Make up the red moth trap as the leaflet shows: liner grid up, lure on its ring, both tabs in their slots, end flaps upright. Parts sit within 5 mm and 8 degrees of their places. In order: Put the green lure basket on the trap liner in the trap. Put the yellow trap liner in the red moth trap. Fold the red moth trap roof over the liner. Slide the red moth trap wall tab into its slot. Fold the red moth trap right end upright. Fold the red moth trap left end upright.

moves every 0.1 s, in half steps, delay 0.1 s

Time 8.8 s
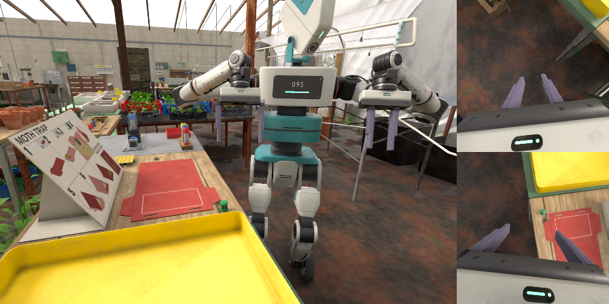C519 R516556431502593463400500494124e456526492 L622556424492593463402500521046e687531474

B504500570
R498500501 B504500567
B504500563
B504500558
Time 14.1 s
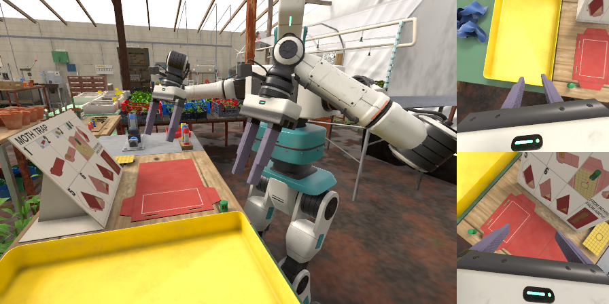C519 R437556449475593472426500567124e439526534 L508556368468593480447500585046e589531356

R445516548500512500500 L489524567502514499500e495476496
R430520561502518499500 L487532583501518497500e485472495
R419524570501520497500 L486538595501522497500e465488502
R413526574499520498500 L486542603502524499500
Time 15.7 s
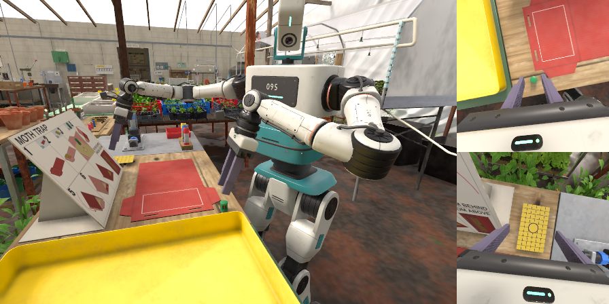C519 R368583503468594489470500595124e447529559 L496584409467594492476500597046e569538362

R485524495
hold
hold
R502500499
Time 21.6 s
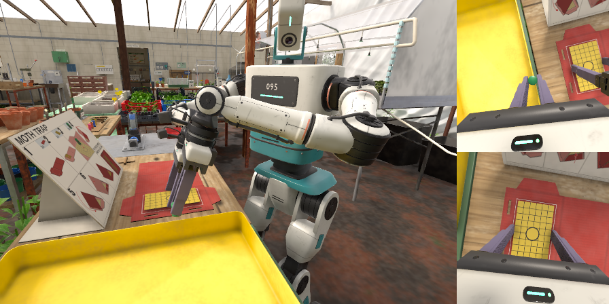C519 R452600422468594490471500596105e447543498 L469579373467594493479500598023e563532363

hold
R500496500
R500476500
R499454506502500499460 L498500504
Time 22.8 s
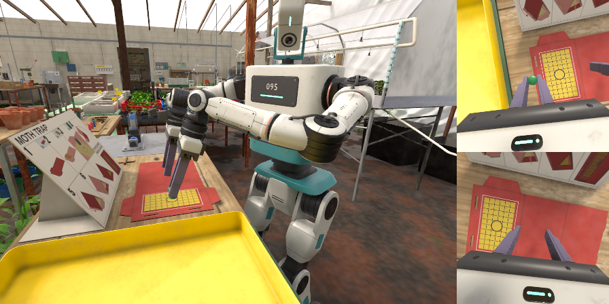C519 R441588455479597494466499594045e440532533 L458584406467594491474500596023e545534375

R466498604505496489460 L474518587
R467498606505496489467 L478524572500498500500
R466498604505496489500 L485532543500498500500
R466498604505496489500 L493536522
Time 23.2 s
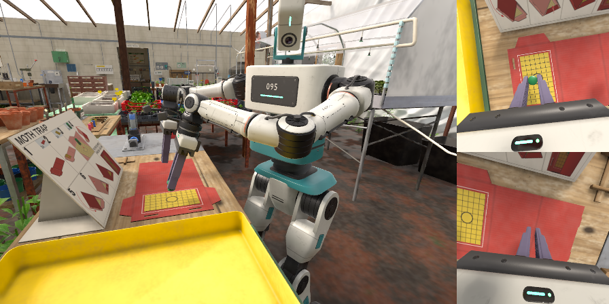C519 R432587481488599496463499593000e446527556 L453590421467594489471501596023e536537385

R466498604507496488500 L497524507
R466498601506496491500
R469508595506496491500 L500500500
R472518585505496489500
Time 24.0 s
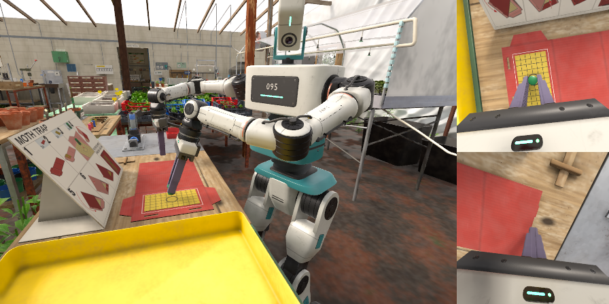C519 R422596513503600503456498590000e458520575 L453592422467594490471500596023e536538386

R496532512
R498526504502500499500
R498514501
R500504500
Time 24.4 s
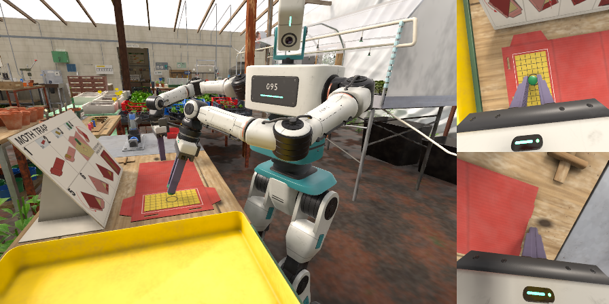C519 R421602515504600505456498590000e457521575 L453592422467594490471500596023e536538386

hold
hold
L500516500
L500530500502500499500
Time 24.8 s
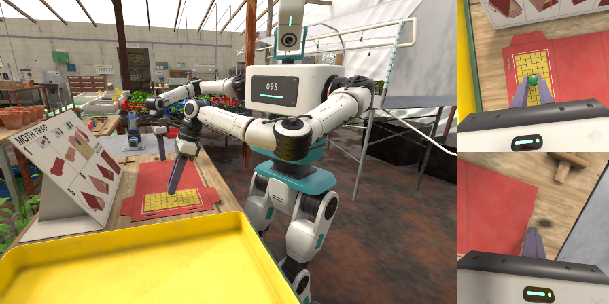C519 R421602515504600505456498590000e457521575 L453593422467594490471500596023e536539386

L500528500
L498518501500500500517
L499508503
hold
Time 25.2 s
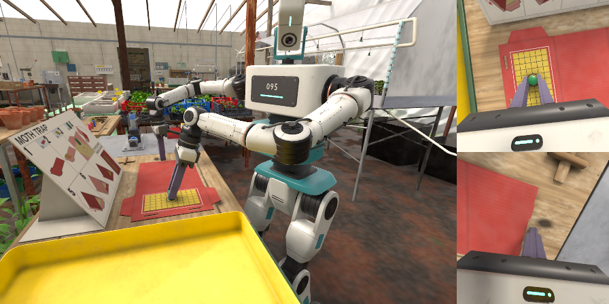C519 R421602515504600505456498590000e457521575 L453598422467594490471500596026e537541386

hold
L502498499
L503480501
L507460503500498500460
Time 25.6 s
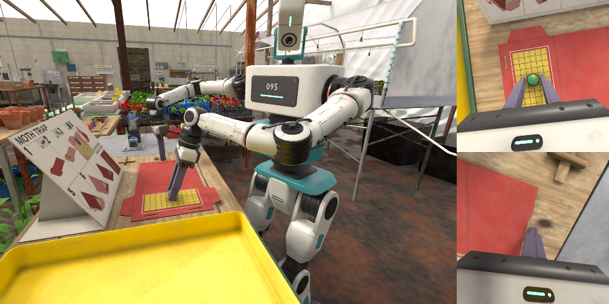C519 R421602515504600505456498590000e457521575 L453596422467594490471500596040e537540386

L518452505499498503500
L534458508500500507500
L556476516498500516500
L575494523497500521500
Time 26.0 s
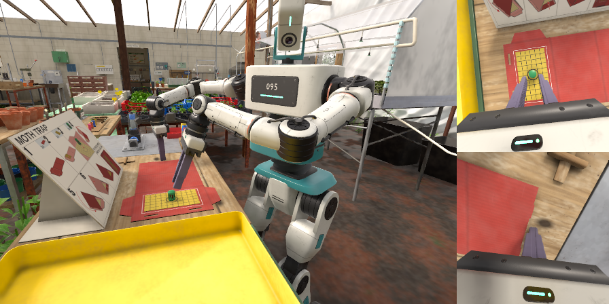C519 R421602515504600505456498590000e457521575 L461587424461591489470498595011e541539381

L583504527498500523500
L581508525498498523500
L563522519498498518500
L538534511498500511500
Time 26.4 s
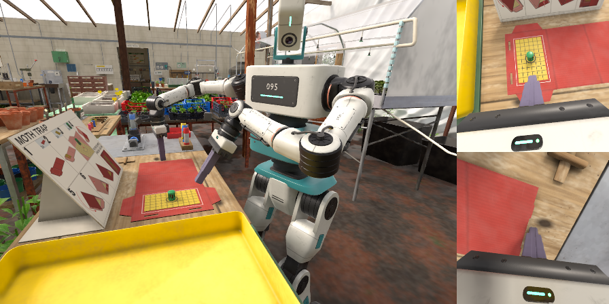C519 R421602515504600505456498590000e457521575 L478590430445582487470495595000e552545374

L513542506501500504500
L497544502
L493538497
L496526498
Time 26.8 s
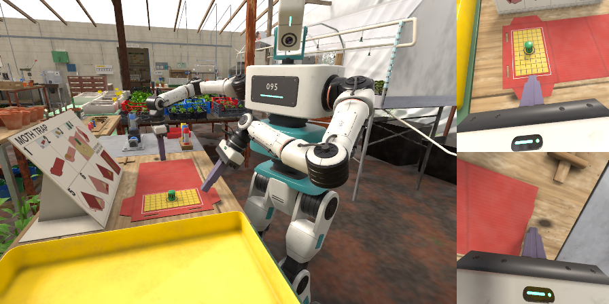C519 R421602515504600505456498590000e457521575 L478598430444582487470494595000e555550375

L500520500
L500518500
L502518499
hold
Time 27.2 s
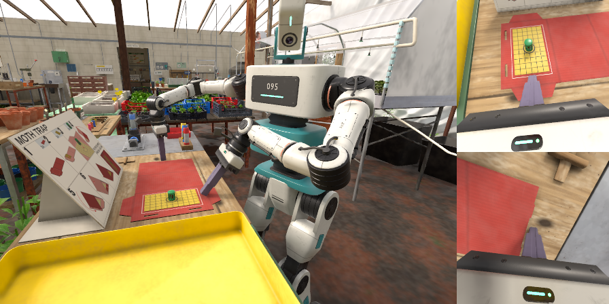C519 R422602515504600505456498590000e457521575 L478600430443581487470494595000e556551375

hold
R498502494
R499500488
R502500482
R502500484
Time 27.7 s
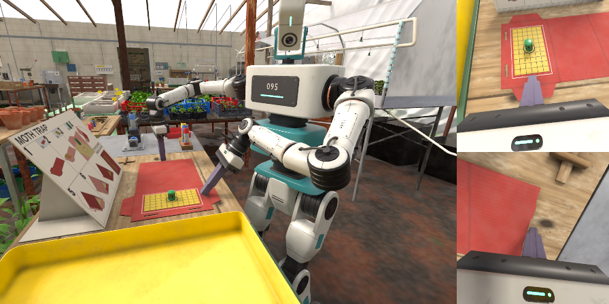C519 R422602513504600505456497590000e456522574 L478600430443581487470494595000e556551375

R501500490
R501498490497498499500
R502486492494498506500
R502474492492498513500
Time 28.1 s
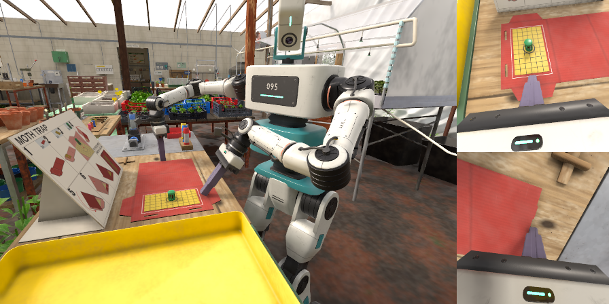C519 R422600512500600504456497590000e457521574 L478600430443581487470494595000e556551375

R502468489489498524500
R502470489488498532500
R506472487489498534500
R507472486492496534500
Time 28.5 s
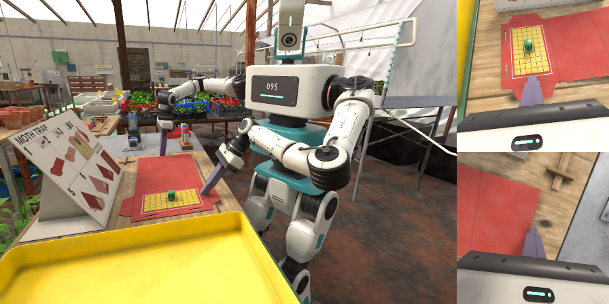C519 R422594512479598498457493590000e464515581 L478600430443581487470494595000e556551375

R508468483498498533500
R510466479504504528500
R511460473512514521500 L501518502501500497500
R515454468518518512500
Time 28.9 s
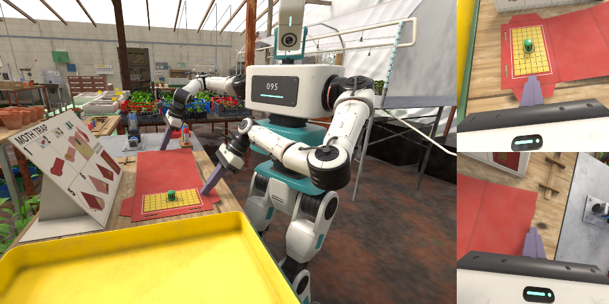C519 R422586510457590505465478591000e462516580 L478600430443581486470495595000e556551375

R517438457520516506500
R521428448519510504500e426540398
R519438449516504502500e441504410
R516458458510500501500e459462431
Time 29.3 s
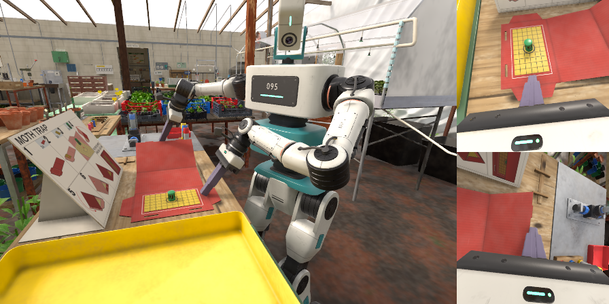C519 R425572501453585522476463590000e447523560 L478600430443581486470495595000e556551375

R511466466507500500500e471442449 Le501500497
R511468469507500500500e480440451
R512462461507500500500e481430443
R518452440511500502500e480414412
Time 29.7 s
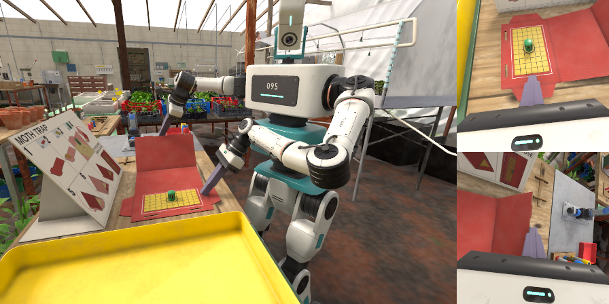C519 R428564494452583527476457587000e442510548 L478600430443581486470495595000e555550375

R523442422514500503500e487408389
R527442410511500502500e499412383
R528450405506500501500e517412388
R529460402e532414395
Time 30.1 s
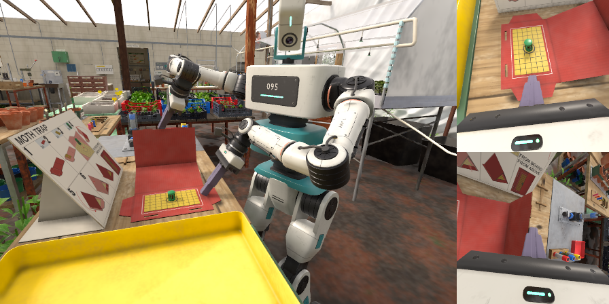C519 R434552476450580534477450583000e442491523 L478600430443581486470495595000e555550375

R529468399496500498500e543420405
R530478396492500496500e549430415
R530486394487500494500e549448422
R529494392484498494500e537476432
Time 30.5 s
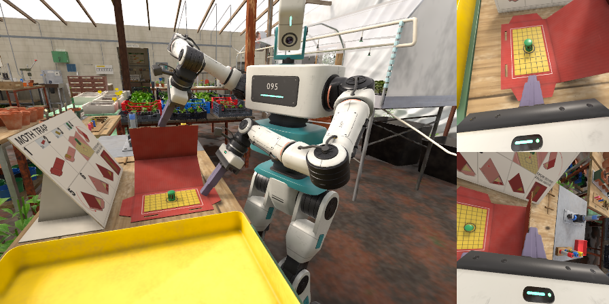C519 R441546454452582531477454586000e452476503 L478600430443581486470495595000e555550375

R529504392480498492500e524500439
R531514391477498491500
R529526392476498489500
R529538395476498489500
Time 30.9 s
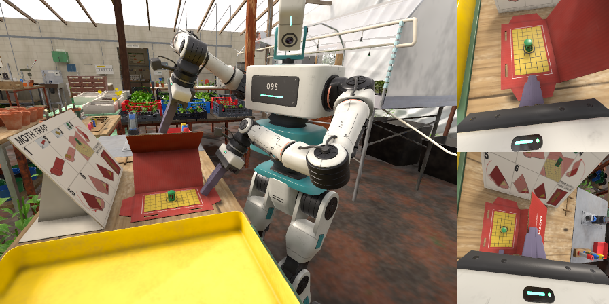C519 R448549430458589518474469591000e457478490 L478600430443581486470495595000e555550375

R527548399475498490500
R525560404475498490500
R524570412476498489500e497552463
R520578422479498490500
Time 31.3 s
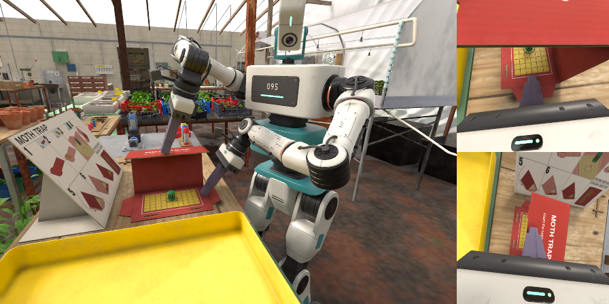C519 R455561409465594502471487595000e458487480 L478600430443581486470495595000e555550375

R516580434482498490500
R512580449486500493500
R509574463492500496500
R505562478496500498500
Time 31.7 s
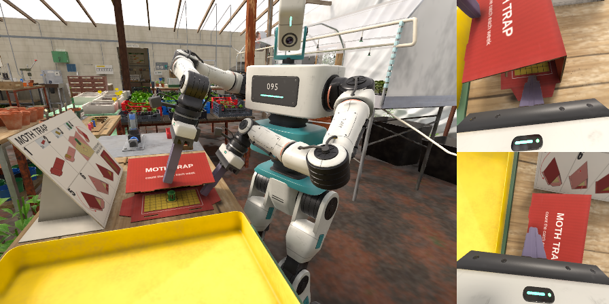C519 R458577397470595492471498596000e459498473 L478600430443581486470495595000e555550375

R501544490
R499522498
hold
hold
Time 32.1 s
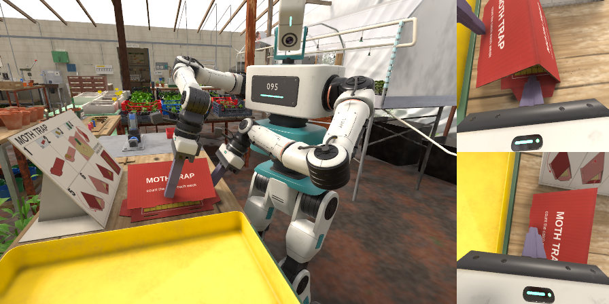C519 R459583396470595491470499596000e459501472 L478600430443581486470495595000e555550375

R496520508499498498500
R493536514
R490538521499500498500
R489530524
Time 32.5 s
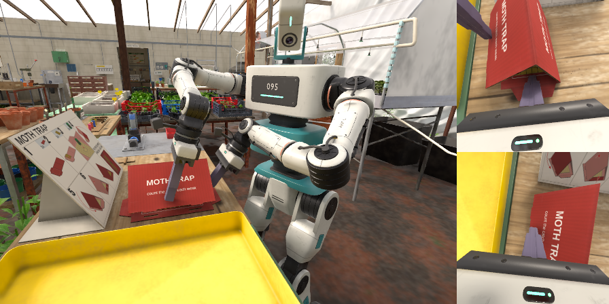C519 R458588398471595490470501595000e457503474 L478600430443581486470495595000e555550375

R489526524
R492522520
R493520514
R494518509
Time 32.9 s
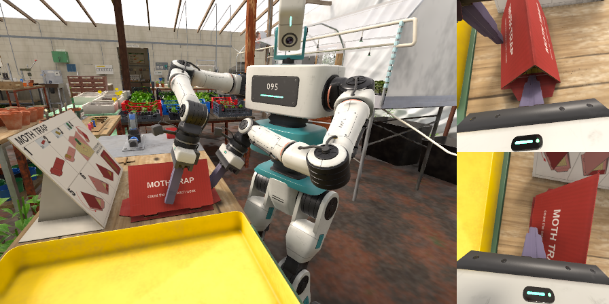C519 R457593403471595490470501595000e454504477 L478600430443581486470495595000e555550375

R495514503
R497512502
R496510505
R494510506
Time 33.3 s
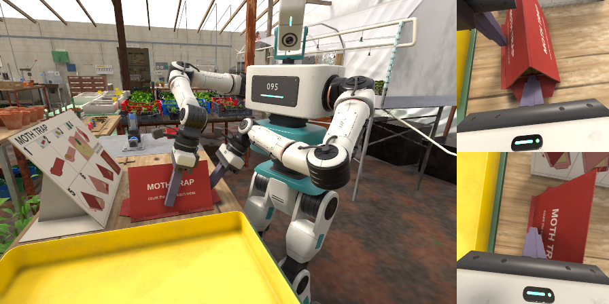C519 R456594403471595490470501595000e454505478 L478600430443581486470495595000e555550375

R496510505
R496510505
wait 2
R496490498
R493468493501500497500 L501516502
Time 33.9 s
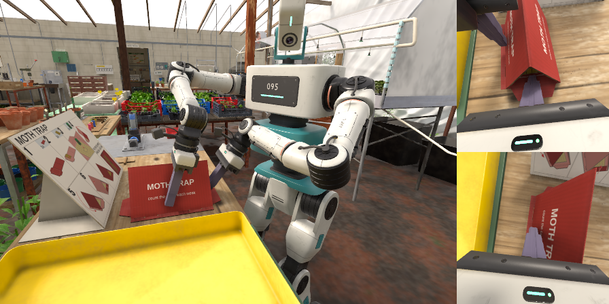C519 R456595404471595490470501595000e454505478 L478600430443581486470495595000e555551375

R484438498497500495500 L503506501
R473418510493500493500 L507492503502500496500
R468408516492500491500 L523482509506500491500
R466404520493498490500 L539474515511502491500
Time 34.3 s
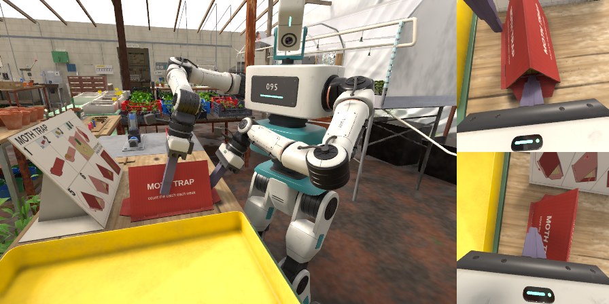C519 R452580405475596487470506595000e450498486 L479598430444582488470494595000e555550374

R462416533492498491500e477464568 L554472520514504488500
R457436548490500492500 L555476521513508487500
R460472553488500493500 L538484518507520488500
R469504547491500497500 L520494513498532494500
